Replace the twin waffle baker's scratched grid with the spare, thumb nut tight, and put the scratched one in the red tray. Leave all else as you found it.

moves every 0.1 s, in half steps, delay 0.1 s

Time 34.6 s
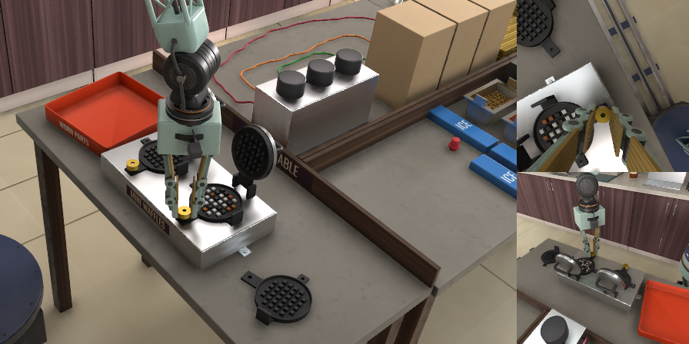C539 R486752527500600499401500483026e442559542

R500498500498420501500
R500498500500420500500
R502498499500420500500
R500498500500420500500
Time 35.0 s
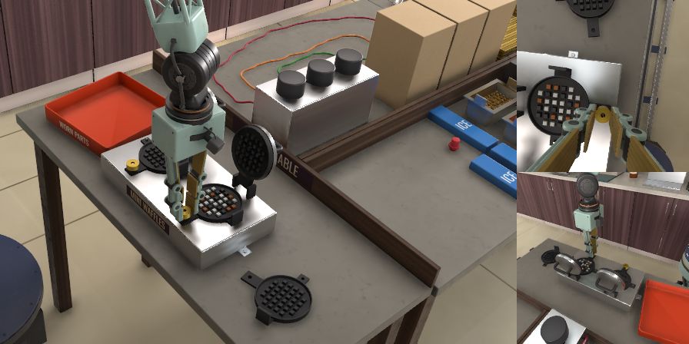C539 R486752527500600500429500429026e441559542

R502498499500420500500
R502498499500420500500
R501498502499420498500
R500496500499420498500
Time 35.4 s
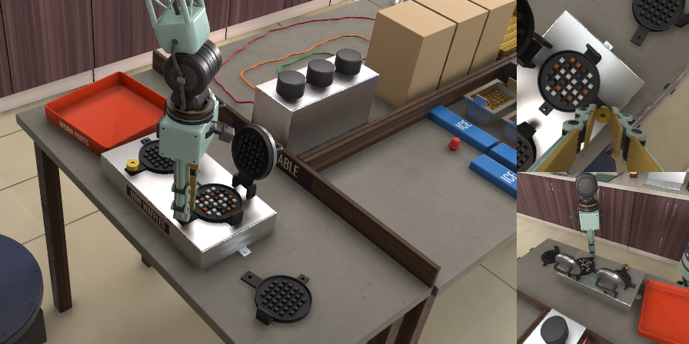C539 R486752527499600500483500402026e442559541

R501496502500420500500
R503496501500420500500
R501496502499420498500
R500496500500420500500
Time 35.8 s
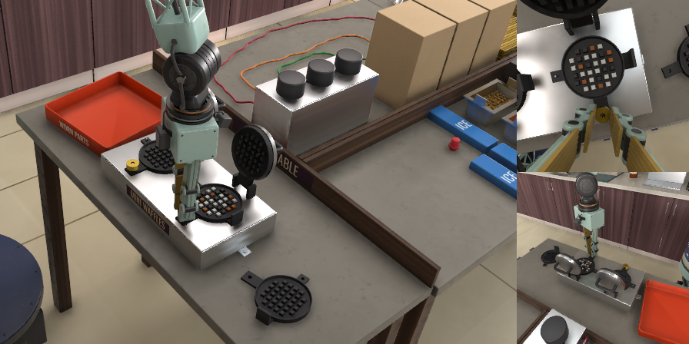C539 R486752527500600500542500409026e442559542

R501496502500420500500
R501496502500418500500
R501496502502420499500
R501496502500420500500
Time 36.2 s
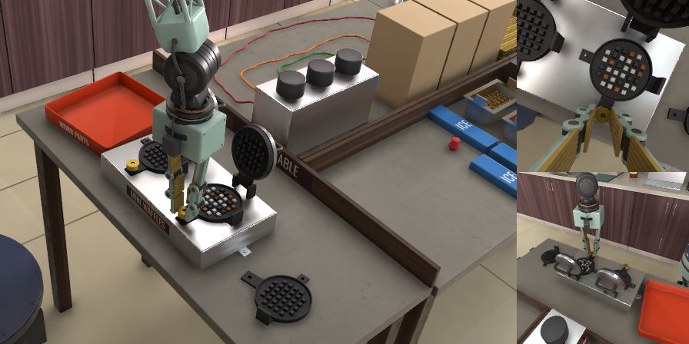C539 R486752527500600500587500451026e442559542

R501496502502420499500
R501496502502420499500
R501496502500420500500
R500498500500420500500
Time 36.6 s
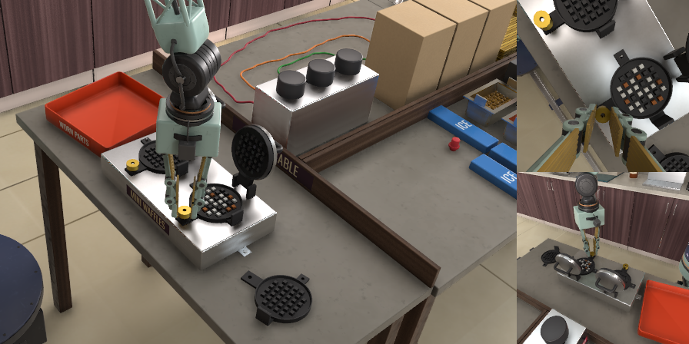C539 R486752527500600500600500509026e441559541

R501500502502420499500
R500500500502420499500
R500500500498420501500
R500500500498428501500
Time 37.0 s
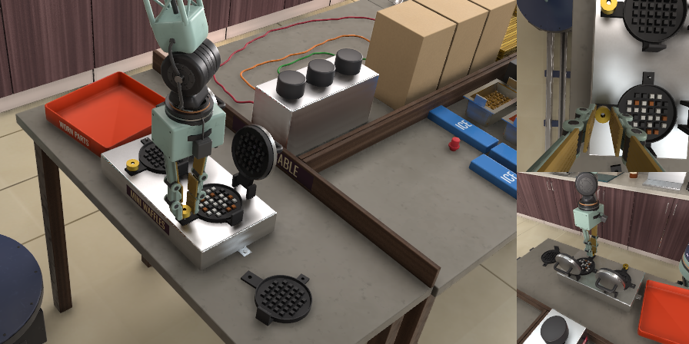C539 R486751527500600501576499565026e441559541

R501500502500458500500
hold
R500500500
hold
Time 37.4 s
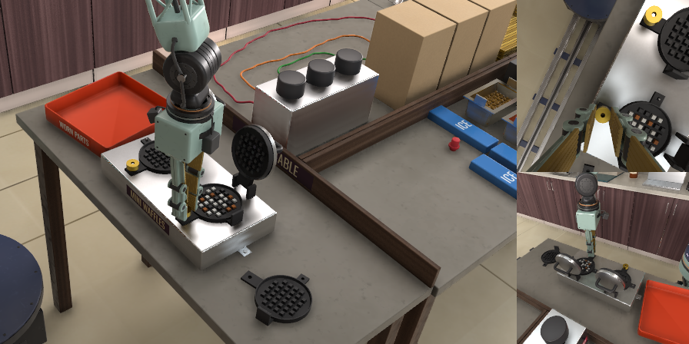C539 R486751527500600500550500586026e441559542

R500496500
R500490500
R500482500
R500480500
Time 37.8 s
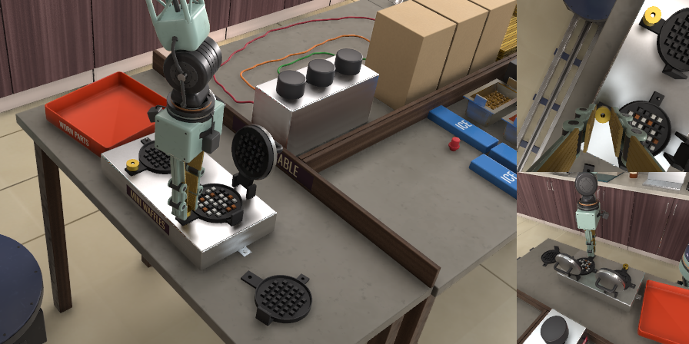C539 R486750527500600500551500586026e441558542

R496482506500506500500
R483490522500522500500
R469498542500538500500
R457506557500554500500
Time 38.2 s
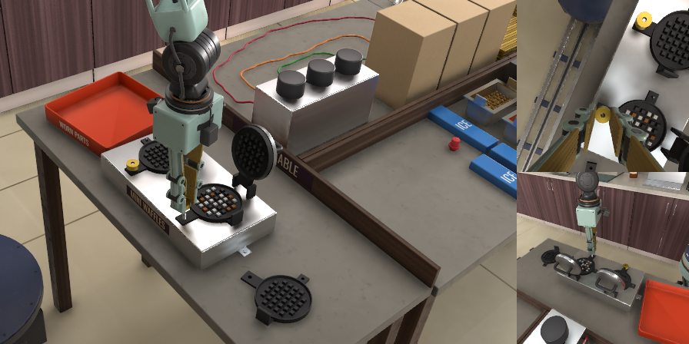C539 R485747529500600500557500582026e438555544

R456516559501558502500
R470528539503548501500
R487534518503534501500
R497528503503518501500
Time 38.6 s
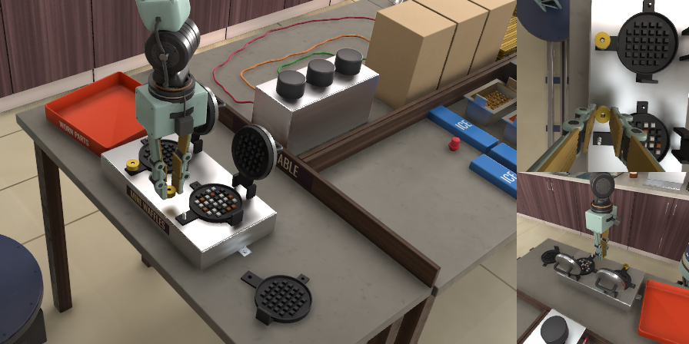C539 R476750540501600499584500554026e439554550

R498516501503506501516
R500506500
hold
R500500500
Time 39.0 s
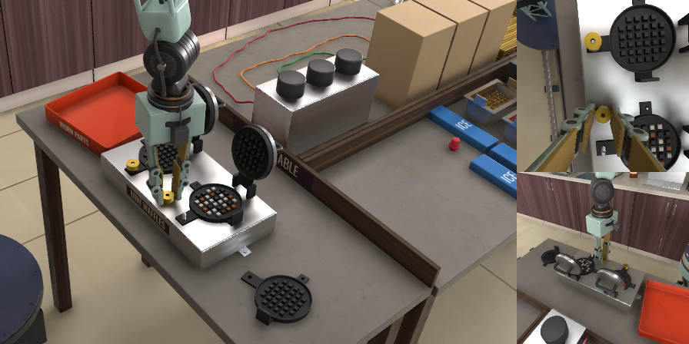C539 R476755540500600501588500547036e442557549

hold
hold
R500482500
R502464499500504500482
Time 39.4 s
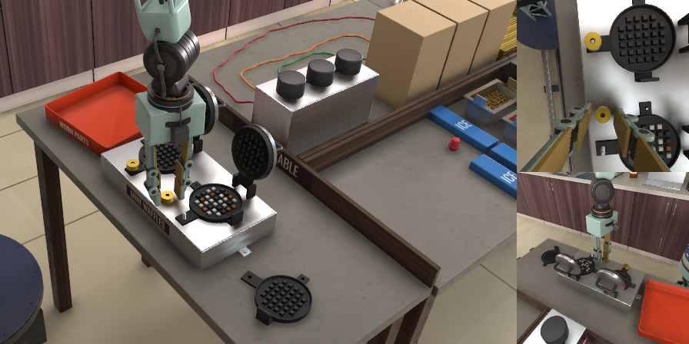C539 R476755540500600501588500547042e442557549

R513454495500524500500
R531458490500548500500
R551474483500562500500
R566492477498566501500
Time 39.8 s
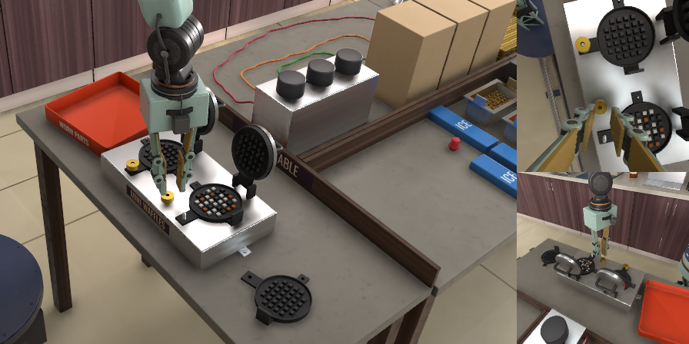C539 R479746539500600501595499530023e436552550

R574504474500566500500
R574504476500566500500
R570504475499566498500
R572506477499566498500
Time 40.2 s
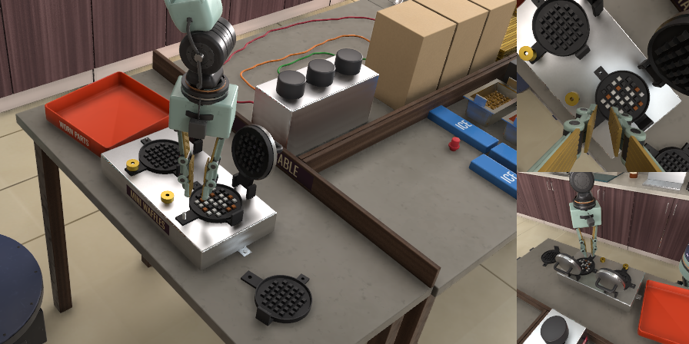C539 R494745534499600501598501480024e441556548

R570504475499564498500
R566504477499560496500
R553504482499548496500
R536500488499534496500
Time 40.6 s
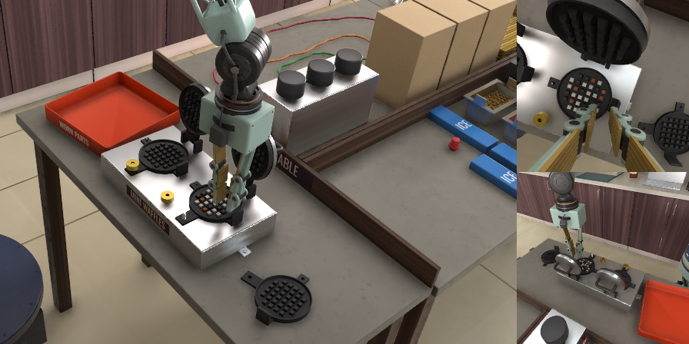C539 R509746529499600501577502436024e447563546

R519500495499518496500
hold
hold
hold
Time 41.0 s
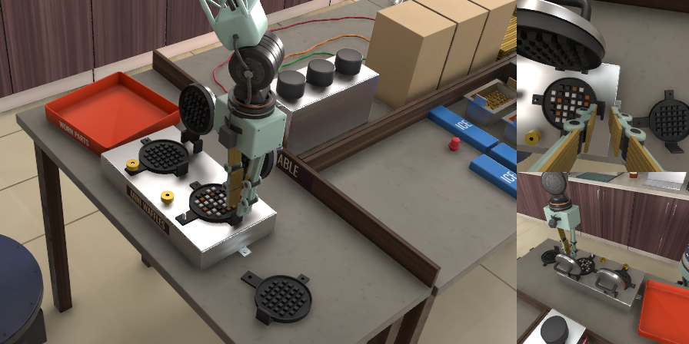C539 R514746527500600500565501424024e449565545

R500516500
R500532500
R500536500
R500528500
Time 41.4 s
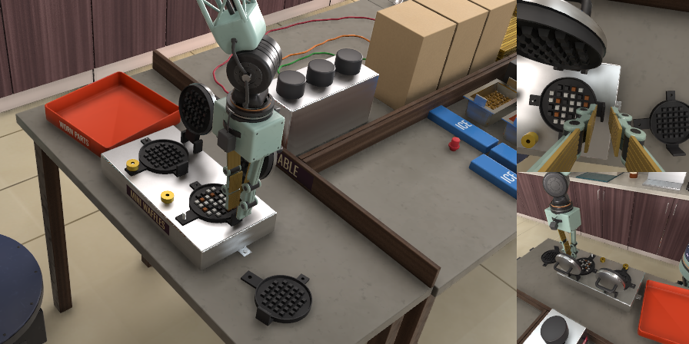C539 R514750527500600500566500425024e450567545

R500514500
hold
hold
R500500500500500500476
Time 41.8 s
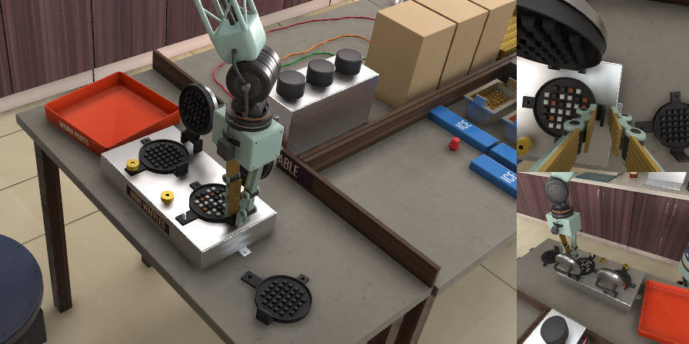C539 R514753527500600500566500425024e452570545

hold
hold
hold
hold
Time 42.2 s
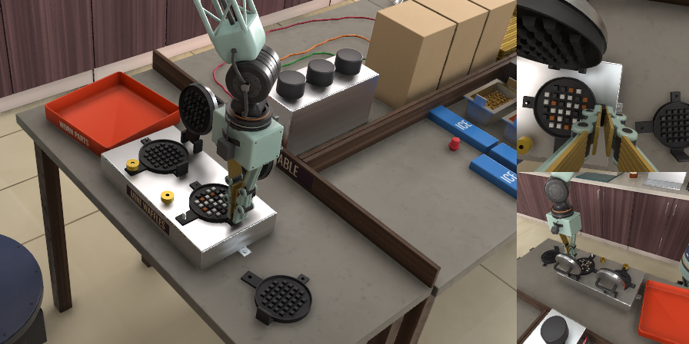C539 R514753527500600500566500425005e452570545

hold
hold
hold
R500484500
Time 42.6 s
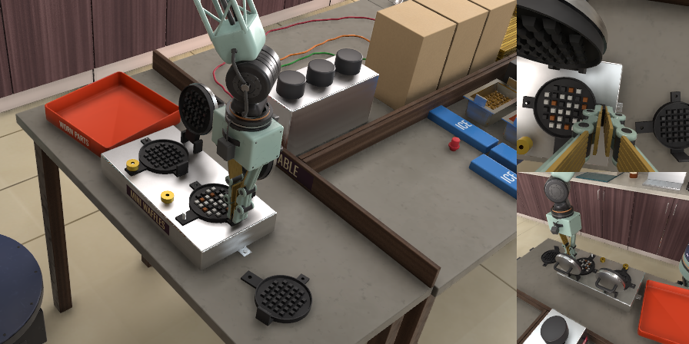C539 R514753527500600500566500425004e452570545

R500468500
R500454500
R500452500
R500458500
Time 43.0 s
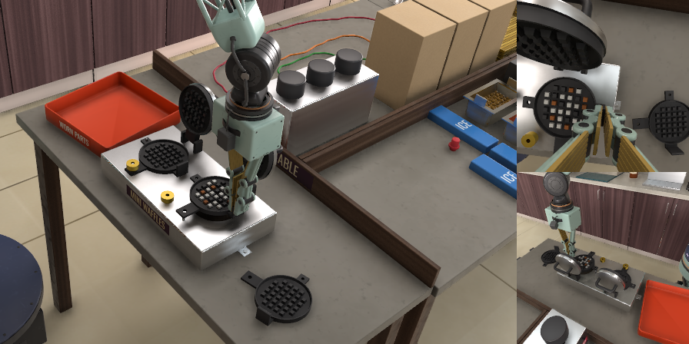C539 R514746527501600500566499425004e449566545

R502470499
R500486500
hold
R500500500
